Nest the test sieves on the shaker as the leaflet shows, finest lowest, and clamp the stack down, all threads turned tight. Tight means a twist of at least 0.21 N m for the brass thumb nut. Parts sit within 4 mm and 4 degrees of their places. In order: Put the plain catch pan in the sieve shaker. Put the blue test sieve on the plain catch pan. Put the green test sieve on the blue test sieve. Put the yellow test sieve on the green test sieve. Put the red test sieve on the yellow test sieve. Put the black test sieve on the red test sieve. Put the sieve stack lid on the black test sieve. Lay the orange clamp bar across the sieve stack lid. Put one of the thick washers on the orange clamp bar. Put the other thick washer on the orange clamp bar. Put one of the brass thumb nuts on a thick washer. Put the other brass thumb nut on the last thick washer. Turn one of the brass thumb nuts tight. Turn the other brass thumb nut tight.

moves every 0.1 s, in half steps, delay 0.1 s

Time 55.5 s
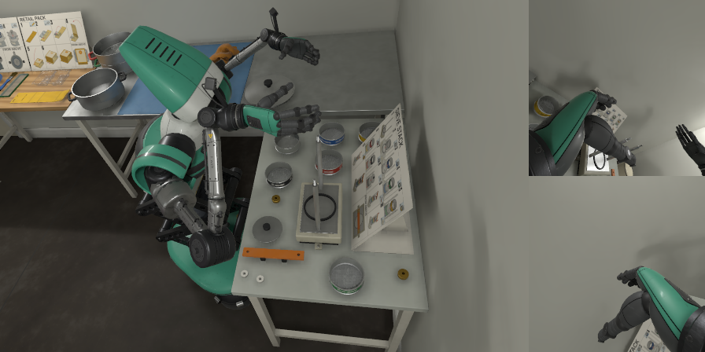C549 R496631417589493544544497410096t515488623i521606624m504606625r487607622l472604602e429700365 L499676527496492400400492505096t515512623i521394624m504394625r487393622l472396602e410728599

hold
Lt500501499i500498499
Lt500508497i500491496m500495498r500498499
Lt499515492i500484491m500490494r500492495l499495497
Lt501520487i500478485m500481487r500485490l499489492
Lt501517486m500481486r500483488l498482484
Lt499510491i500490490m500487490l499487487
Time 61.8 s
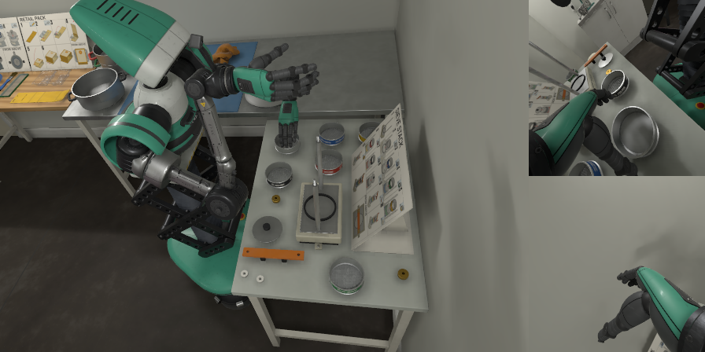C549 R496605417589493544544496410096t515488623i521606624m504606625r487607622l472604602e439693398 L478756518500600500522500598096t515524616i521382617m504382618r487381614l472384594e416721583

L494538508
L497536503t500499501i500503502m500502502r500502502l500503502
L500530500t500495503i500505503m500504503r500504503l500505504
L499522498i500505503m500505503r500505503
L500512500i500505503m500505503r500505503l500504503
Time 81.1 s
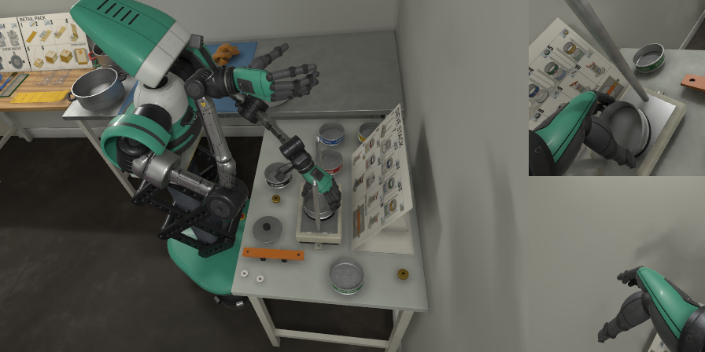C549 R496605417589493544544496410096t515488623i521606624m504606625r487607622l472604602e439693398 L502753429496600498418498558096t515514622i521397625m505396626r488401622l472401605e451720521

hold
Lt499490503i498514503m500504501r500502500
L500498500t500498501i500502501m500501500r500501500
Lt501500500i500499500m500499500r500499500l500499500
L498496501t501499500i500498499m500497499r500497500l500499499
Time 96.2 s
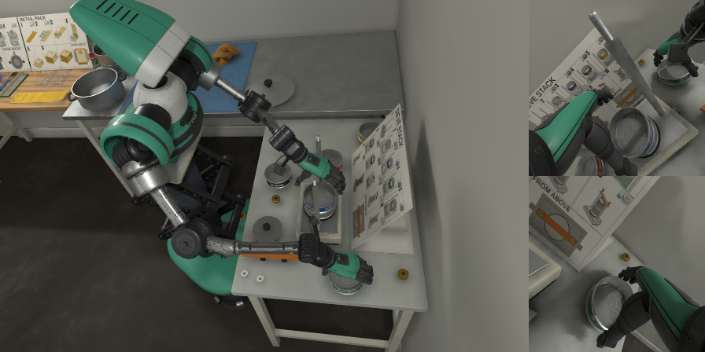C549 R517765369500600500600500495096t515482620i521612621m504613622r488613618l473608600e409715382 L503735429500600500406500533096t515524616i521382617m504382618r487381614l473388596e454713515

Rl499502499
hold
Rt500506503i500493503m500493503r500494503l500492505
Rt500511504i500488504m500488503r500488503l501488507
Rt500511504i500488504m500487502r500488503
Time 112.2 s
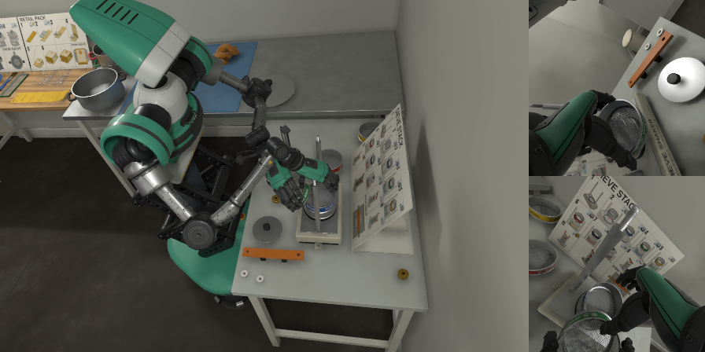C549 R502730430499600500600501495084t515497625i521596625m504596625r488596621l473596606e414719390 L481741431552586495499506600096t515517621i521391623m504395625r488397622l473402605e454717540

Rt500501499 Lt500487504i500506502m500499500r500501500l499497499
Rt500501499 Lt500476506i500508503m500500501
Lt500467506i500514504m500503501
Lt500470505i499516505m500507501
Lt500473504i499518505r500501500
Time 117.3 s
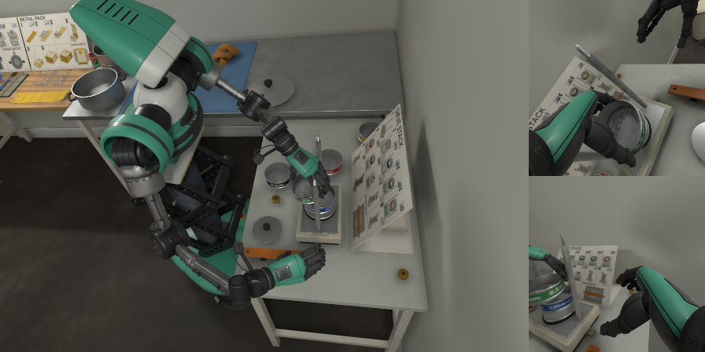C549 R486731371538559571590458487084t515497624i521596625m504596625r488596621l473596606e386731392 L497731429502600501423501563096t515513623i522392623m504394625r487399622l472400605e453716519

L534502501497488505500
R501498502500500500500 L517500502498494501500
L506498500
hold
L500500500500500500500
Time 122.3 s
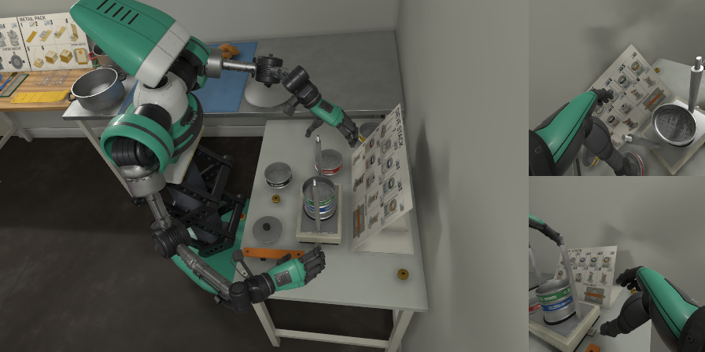C549 R486732371538558572590458487084t515497624i521596625m504596625r488596621l473596606e386731392 L517705455498600498408499539096t515524616i521382617m503381618r487381615l472384594e470692541

L544544600500486500500e477532566
L544544600500488500500
L542544601502486499500
L542544601502486499500
L543544598502486499500
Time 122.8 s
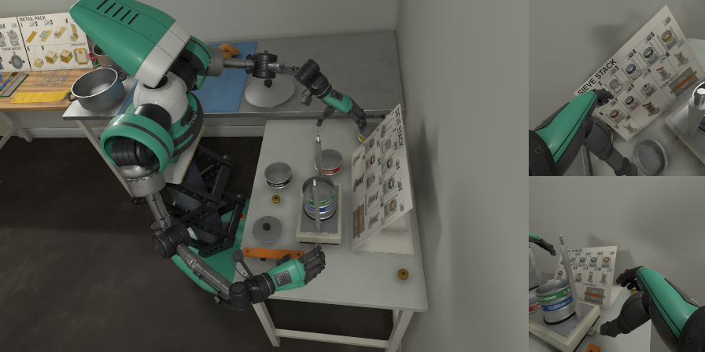C549 R486732371538558572590458487084t515497624i521596625m504596625r488596621l473596606e386731392 L528716480499600499404499528096t515524616i521382617m503381618r487381615l472384594e464698558

L547550595502486499500
L551554590502486499500
L557562580499486498500
L563566570499488498500
L568574560501488498500
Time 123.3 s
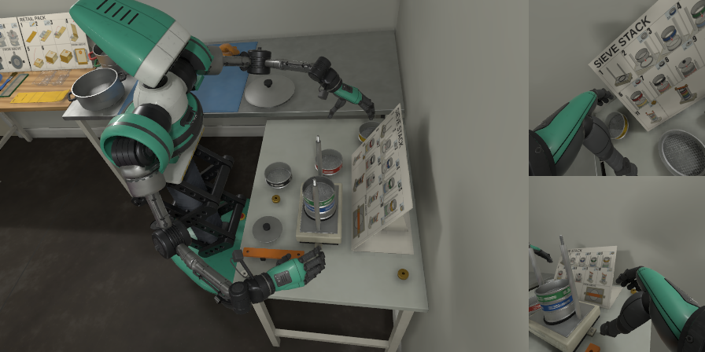C549 R486732371538558572590458487084t515497624i521596625m504596625r488596621l473596606e386731392 L541730501499600499401499517096t515524616i521382617m503381618r487381615l472384594e459700565

L571576549502488499500e507504481
L569578541502488499500
L568574537501490498500
L558564532501492498500
L546550525499494498500
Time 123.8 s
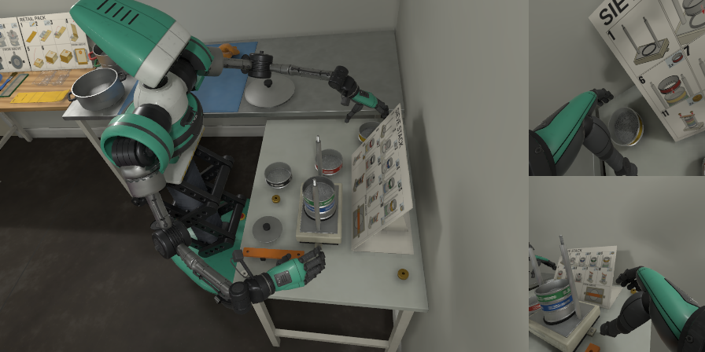C549 R486732371538558572590458487084t515497624i521596625m504596625r488596621l473596606e386731392 L559749513499600500400499508096t515524616i521382617m503381618r487381615l472384594e462701558

L531532514499494496500
L521520507
L511508501501498498500
L504504501
hold
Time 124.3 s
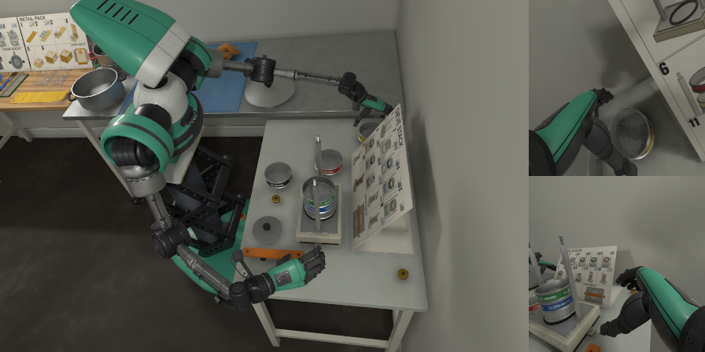C549 R486732371538558572590458487084t515497624i521596625m504596625r488596621l473596606e386731392 L565756516500600500400500504096t515524616i521382617m503381618r487381615l472384594e464701553

L500500500
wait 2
L496514501
L493530504
L493542504
L496540501t500498501i500502502m501504502r500504502l500503502
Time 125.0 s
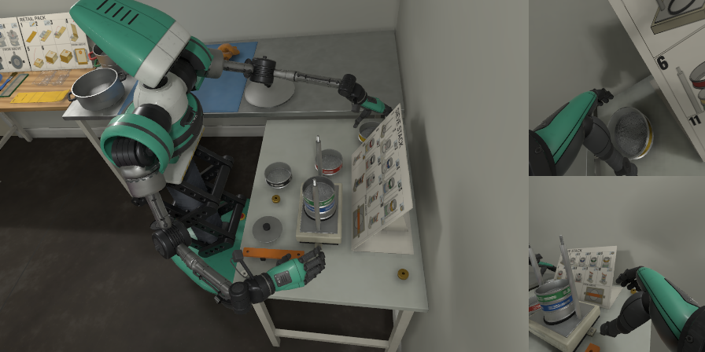C549 R486732371538558572590458487084t515497624i521596625m504596625r488596621l473596606e386731392 L564760517500600500400500504096t515524616i521382617m503381618r487381615l472384594e463703553

L498538501t500495503i500505503m501506503r500506504l500505504
L498530501i500505504m500506504
L500516500i500504502m500503502r500503502l500503502
L500506500
L500500500t501499501i500502501
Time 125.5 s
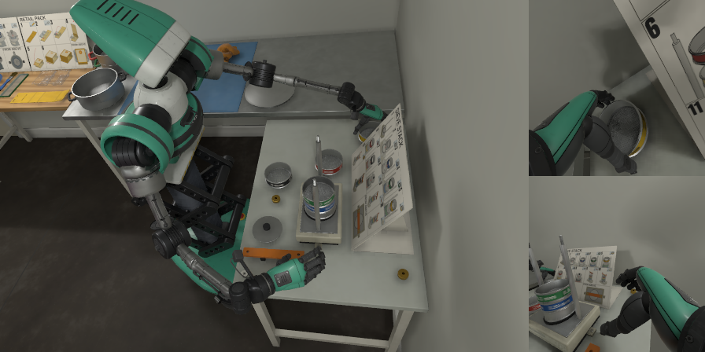C549 R486732371538558572590458487084t515497624i521596625m504596625r488596621l473596606e386731392 L564767517500600500400500504096t515519619i521387620m504387622r487387618l472390598e462704551

Lt500498501i500504502m500502501
Lt500502498i500501500m500500501
Lt500499500i500499500m500499500
Li500498499m500499499
Lt500499501
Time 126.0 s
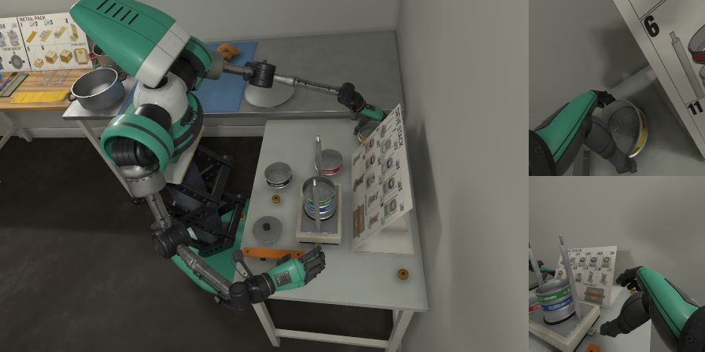C549 R486732371538558572590458487084t515497624i521596625m504596625r488596621l473596606e386731392 L564767517500600500400500504096t515519619i521388621m504387622r487387618l472390598e462704551

L502500499
hold
hold
hold
Lt500497501i500502501m500502501r500503502l500503503
Lt500492504i500507504m500508504r500509503l500508506
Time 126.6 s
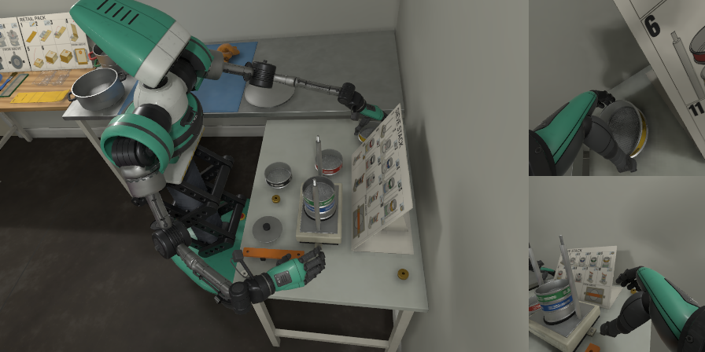C549 R486732371538558572590458487084t515497624i521596625m504596625r488596621l473596606e386731392 L564767517500600500400500504096t515518620i521389621m504387622r487387619l472390598e463704550

Lt500489505i500511505m500511504r500513503l500510507
Lt500499500i500512503m500511502r500512501l500510505
Li500502501m500498500r500502500l500502501
Lt500486504i500503501m500499500l500498499
Lt500473506i500505502m500500501
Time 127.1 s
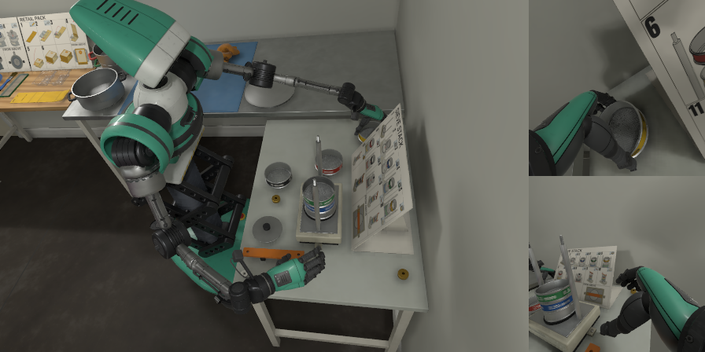C549 R486732371538558572590458487084t515497624i521596625m504596625r488596621l473596606e386731392 L564767517500600500400500504096t515517621i521394624m504395625r487400621l472401605e462704550

Lt501468506i499514504m500506501
Lt501472505i499516505m500507501
Lt501475504i499519505m500509501r500505501
L501502502
hold
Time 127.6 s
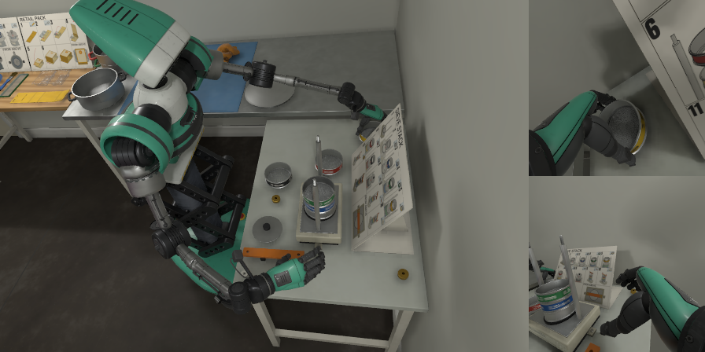C549 R486732371538558572590458487084t515497624i521596625m504596625r488596621l473596606e386731392 L564767517500600500400500504096t515513623i522391623m504394625r487398621l472398604e463704550

L498504501500500500500t501472504i499517504m500506500r501501500
hold
hold
L498484501
L496462501
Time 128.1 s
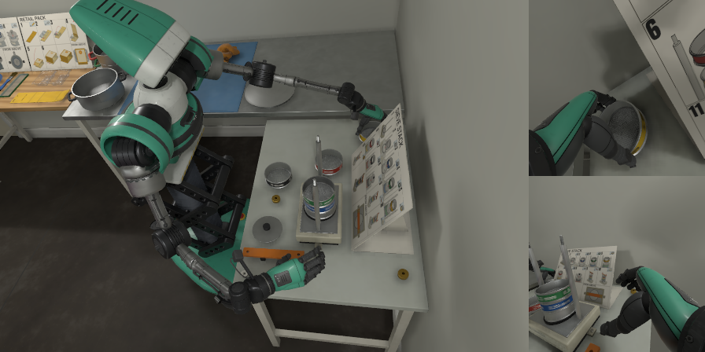C549 R486732371538558572590458487084t515497624i521596625m504596625r488596621l473596606e386731392 L564766517501600500400501504096t515513622i522392623m504395625r488399621l472398604e462704551

L489436499
L478426494500502500500t500473504i498510503m501508501r500503501
L450430483t500482501i500507500m500508501r500504501l500504502e482492555
L424436473t499507498i501504497m500514500r500512501l500512505
L424452473499502502500t500513497i501501497m500507499r500507500l500508504
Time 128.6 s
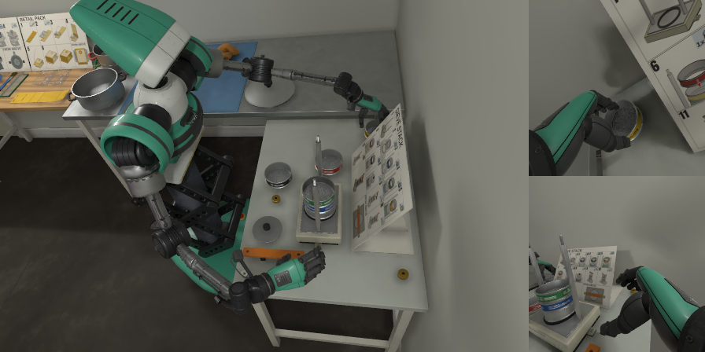C549 R486732371538558572590458487084t515497624i521596625m504596625r488596621l473596606e386731392 L557751515501600500400501505058t515482627i520413629m504404626r488402622l472401605e459703562

L457474485t500520497i501489496m500497499r500499499l500499500
L486494495t500513499l500495498
Lm500494500
hold
hold
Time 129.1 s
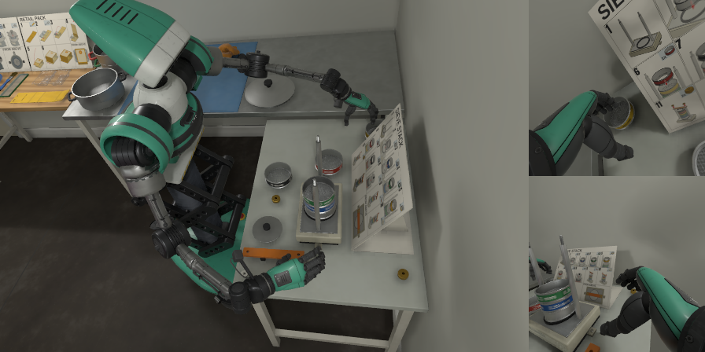C549 R486732371538558572590458487084t515497624i521596625m504596625r488596621l473596606e386731392 L550747512500600500400500506084t515503624i521404625m504404625r488404622l472403606e457703566

L516506506t500503500i500496500m500497500r500496500l500497499
L536516511t500508499i500491500m500491500r500493500l500493496
L561526519500498500500t500513496i500487497m500486498r500487498l500490494
L572532522t500516493i500485493m500484494r500483494l500487491
L572532522t498513493i499487493m500487494r500486493l500490493
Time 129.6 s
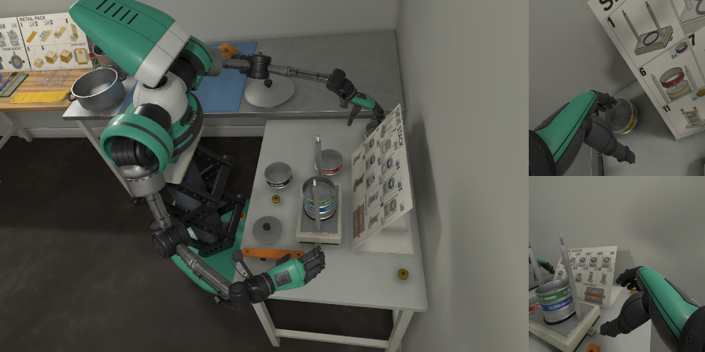C549 R486732371538558572590458487084t515497624i521596625m504596625r488596621l473596606e386731392 L558750515499600499400499505096t515513622i522393623m504392624r488393621l472395601e461702558

L559526519m500492495r500491495l500492494
L541516514501498498500t500504497
L527510509i500499499
L514506505
L507502502
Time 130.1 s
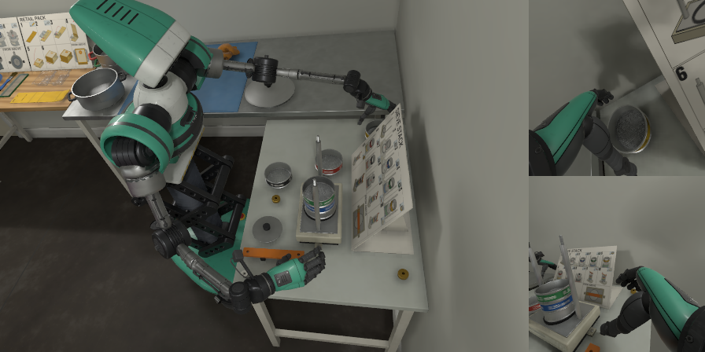C549 R486732371538558572590458487084t515497624i521596625m504596625r488596621l473596606e386731392 L570756518500600500400500505096t515524616i521382617m504382618r488381615l472385594e466698548

hold
hold
hold
L502514501
L504530501
